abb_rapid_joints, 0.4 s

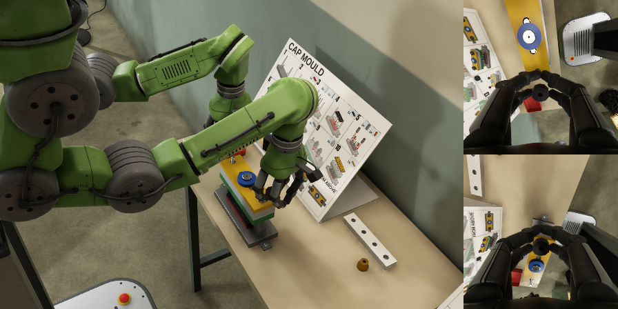R joints 6 -28 85 54 122 145 -78, 459 -238 173, 0 0 -100, -97 -24 0, 0, tips 18 -6 146, 18 7 146, -18 22 147, -18 -22 146. L joints -34 -5 62 59 113 156 133, 444 -51 181, 0 0 -100, -97 25 -1, 0, tips 18 6 146, 18 -7 146, -18 -22 146, -18 22 146. Torso joints 773. Base. Camera 35 -767 920, 37 63 -68, 87 -48 2
T_ROB_R: MoveAbsJ [6.0,-27.6,84.9,54.0,122.3,145.1,-77.8], vmax, fine, tool0;
T_ROB_R: g_MoveTo 0.0;
T_ROB_R: Set_thumb [18.3,-6.0,146.2];
T_ROB_R: Set_index [18.4,6.9,145.9];
T_ROB_R: Set_middle [-18.4,21.9,146.6];
T_ROB_R: Set_ring [-18.4,-21.8,146.3];
T_ROB_L: MoveAbsJ [-34.4,-4.9,62.5,58.6,113.3,155.7,133.1], vmax, fine, tool0;
T_ROB_L: g_MoveTo 0.0;
T_ROB_L: Set_thumb [18.3,6.1,146.1];
T_ROB_L: Set_index [18.4,-6.9,146.0];
T_ROB_L: Set_middle [-18.4,-22.0,146.4];
T_ROB_L: Set_ring [-18.4,21.6,146.2];
Set_torso [772.8];
Set_base [0.0,0.0,0.0];

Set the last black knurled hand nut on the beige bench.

T_ROB_R: MoveAbsJ [13.3,-16.7,59.8,63.7,129.3,135.6,-33.4], vmax, fine, tool0;
T_ROB_R: Set_thumb [18.3,-3.0,145.3];
T_ROB_R: Set_index [18.4,3.8,145.1];
T_ROB_R: Set_middle [-18.4,17.6,145.5];
T_ROB_R: Set_ring [-18.4,-18.2,145.3];
T_ROB_L: MoveAbsJ [-27.0,-23.8,73.8,58.5,126.2,139.9,95.7], vmax, fine, tool0;
T_ROB_L: Set_thumb [18.3,4.0,145.3];
T_ROB_L: Set_index [18.4,-3.4,144.5];
T_ROB_L: Set_middle [-18.4,-17.6,145.4];
T_ROB_L: Set_ring [-18.4,16.8,144.9];
Set_torso [770.4];
